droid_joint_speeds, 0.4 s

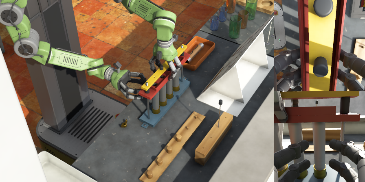R joints -39 -34 30 69 51 52 22, 479 -84 821, 100 -1 -4, -1 -100 0, 31, tips 18 -24 146, 18 24 147, -18 24 147, -18 -24 147. L joints -24 7 65 27 136 125 -20, 539 -6 887, 0 0 -100, 100 -1 0, 50, tips 18 33 146, 18 -33 146, -18 -33 147, -18 33 146. Torso joints 719. Base. Camera 1269 -1147 2147, -43 56 -71, 82 56 -6

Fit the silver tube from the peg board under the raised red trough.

[-0.46, -0.23, 0.48, 0.10, 1.11, 1.02, -1.30, 0.82, 0.000, 0.006, 0.002, 0.000, -0.009, 0.000, 0.000, -0.013, 0.000, 0.000, 0.009, 0.000, 0.01, 0.02, -0.02, -0.01, 0.01, -0.01, -0.03, 0.58, 0.000, 0.050, 0.011, 0.000, -0.066, 0.019, 0.000, -0.069, 0.020, 0.000, 0.070, 0.020, 0.000, 0.000, 0.000, 0.000]
